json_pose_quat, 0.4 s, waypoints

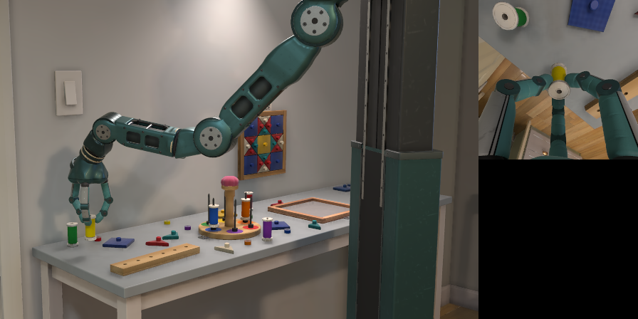R 561 -291 96, 0 0 -100, -70 72 0, 19, tips 0 -17 152, 16 9 152, -15 9 152. Base. Camera 650 1326 481, -28 -95 -15, -96 28 1
{"arm": {"position": [0.561, -0.291, 0.096], "rotation": [0.001, -0.377, 0.926, -0.002], "gripper": 0.019, "thumb": [0.000, -0.017, 0.152], "index": [0.016, 0.009, 0.152], "middle": [-0.015, 0.009, 0.152]}, "base": [0.000, 0.000, 0.000]}

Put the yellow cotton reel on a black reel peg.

{"arm": {"position": [0.443, -0.355, 0.148], "rotation": [0.000, -0.233, 0.973, -0.002], "gripper": 0.004, "thumb": [0.000, -0.009, 0.148], "index": [0.006, 0.004, 0.146], "middle": [-0.004, 0.002, 0.146]}}
